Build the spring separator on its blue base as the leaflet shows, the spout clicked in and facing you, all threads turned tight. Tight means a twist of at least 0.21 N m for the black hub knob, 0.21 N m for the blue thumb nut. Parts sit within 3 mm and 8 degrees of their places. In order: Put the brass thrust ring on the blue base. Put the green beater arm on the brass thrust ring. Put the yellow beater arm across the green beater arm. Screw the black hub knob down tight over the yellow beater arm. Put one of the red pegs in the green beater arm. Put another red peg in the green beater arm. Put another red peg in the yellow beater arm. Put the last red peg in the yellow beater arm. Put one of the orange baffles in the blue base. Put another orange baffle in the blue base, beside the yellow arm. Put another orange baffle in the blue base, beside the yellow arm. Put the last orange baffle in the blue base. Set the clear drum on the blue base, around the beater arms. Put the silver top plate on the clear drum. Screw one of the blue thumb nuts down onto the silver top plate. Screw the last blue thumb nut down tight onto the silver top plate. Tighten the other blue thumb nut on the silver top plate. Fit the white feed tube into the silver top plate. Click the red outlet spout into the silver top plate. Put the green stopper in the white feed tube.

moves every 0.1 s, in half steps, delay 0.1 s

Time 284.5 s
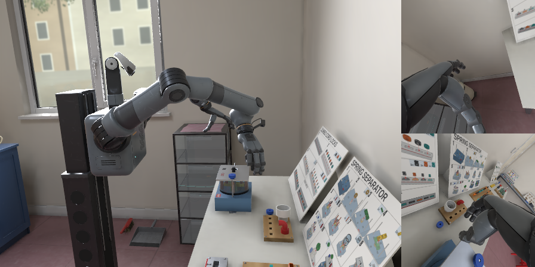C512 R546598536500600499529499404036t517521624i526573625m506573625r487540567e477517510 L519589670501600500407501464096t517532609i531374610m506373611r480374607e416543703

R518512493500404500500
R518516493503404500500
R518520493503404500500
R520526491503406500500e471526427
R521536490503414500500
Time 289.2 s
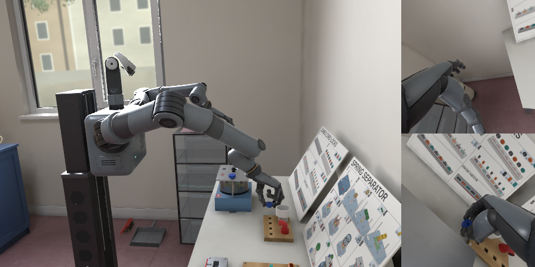C512 R557628532501600501600499501020t517529624i525565625m506564625r487541558e475533486 L519589670501600500407501464096t517532609i531374610m506373611r480374607e416543703

R478406540500474500500t501513496i499493498m500493498
R472412551500470503500t501515496r500501499
R467420560500468503500i499492498m500492497
R461430568500466500500e484480496
R459438574500466500500e492482503
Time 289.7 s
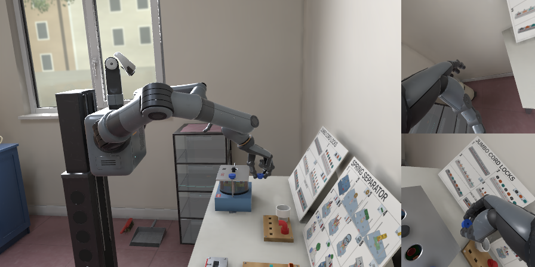C512 R550604545501600501596499528019t517529623i525565624m506564625r486543556e467526481 L519589670501600500407501464096t517532609i531374610m506373611r480374607e416543703

R456446580501466501500e499488507
R452454584501468501500
R452466587500470500500
R450480588500472500500t501510497i500495499m500495498
R453500583501476501500
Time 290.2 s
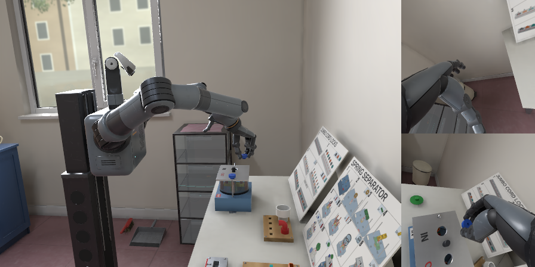C512 R537592568501600500583499555019t517529624i525565624m506564625r486543556e467522484 L519589670501600500407501464096t517532609i531374610m506373611r480374607e416543703

R463524567501482501500
R477538544500488500500e520502528
R490538519e513502518
R497526503e506506506
Re501504499
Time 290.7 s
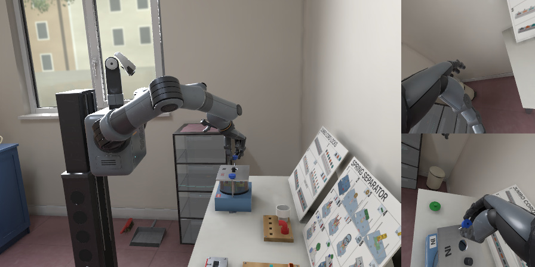C512 R530599581501600500576499565019t517529623i525565625m506564625r486543556e472522491 L519589670501600500407501464096t517532609i531374610m506373611r480374607e416543703

hold
hold
hold
R501502499
R501504499
R501506499
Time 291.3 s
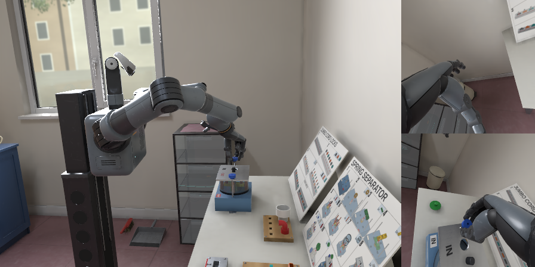C512 R530600581501600501576499565019t517529623i525565625m506564625r486543556e472523491 L519589670501600500407501464096t517532609i531374610m506373611r480374607e416543703

R500508500
R500514500
R499516499
R499516499
R500512500
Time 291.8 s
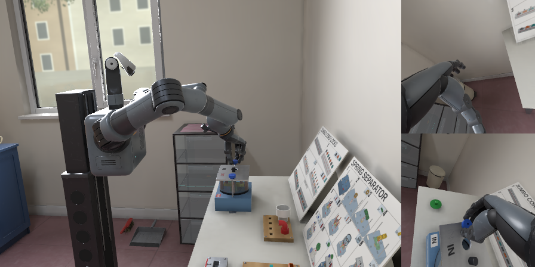C512 R530603581501600501576499565019t517529623i525565625m506564625r486543556e473524491 L519589670501600500407501464096t517532609i531374610m506373611r480374607e416543703

R500508500
Rt501512497i500493498m500494498
R499502499501498501500t501514497m500493498
Rt501515496i499492498
R499502499500500500500m500492497
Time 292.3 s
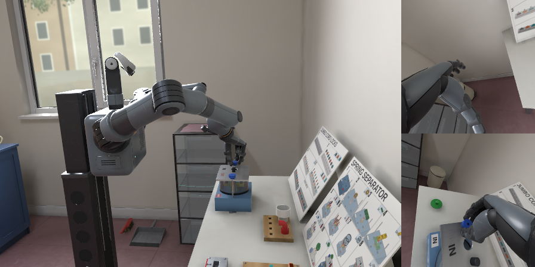C512 R530604581501600501575499566019t517529623i525565625m506564625r486543556e474524491 L519589670501600500407501464096t517532609i531374610m506373611r480374607e416543703

hold
hold
R500502500500530500500
R499502501500562500500e491432567
R499500501497576500500
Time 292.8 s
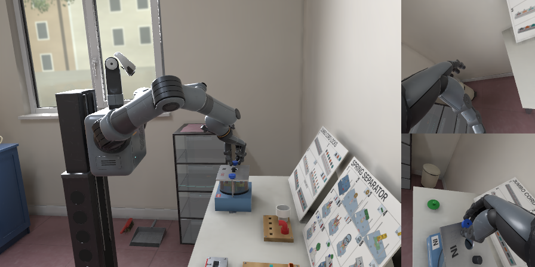C512 R530604581501600502585498553019t517529623i525565625m506564625r486543556e473522493 L519589670501600500407501464096t517532609i531374610m506373611r480374607e416543703

R501500501497586500500
R501500501499596499500
R501500501499602499500e506478606
R503500500499604499500
R503500500497606497500
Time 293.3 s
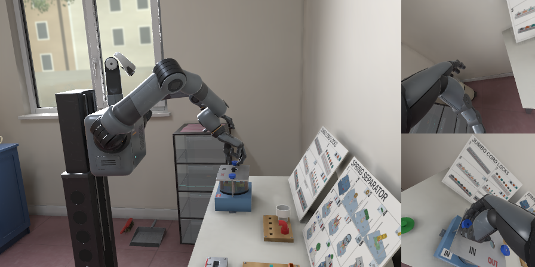C512 R530604581501600501595499470019t517529623i525565625m506564625r486543556e473510518 L519589670501600500407501464096t517532609i531374610m506373611r480374607e416543703

R503500500499606499500
R501500499500604500500
R501500499499604501500
R501500499499606501500
R501500499500606500500e520564545
